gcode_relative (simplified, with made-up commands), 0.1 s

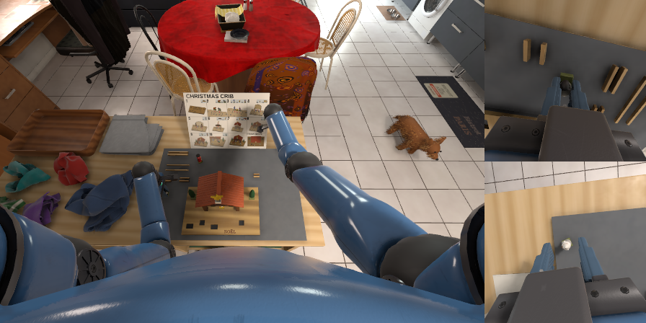R 663 -214 130, 3 -40 -91, -100 -8 0, 41. L 428 365 48, 1 0 -100, 100 2 1, 17. Base. Head 0 60. Camera 97 0 910, 50 0 -87, 0 -100 0

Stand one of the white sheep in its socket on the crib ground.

T2 G91 G1 X0.0 Y0.0 Z4.9 A0.0 B0.0 C0.0 S0.0
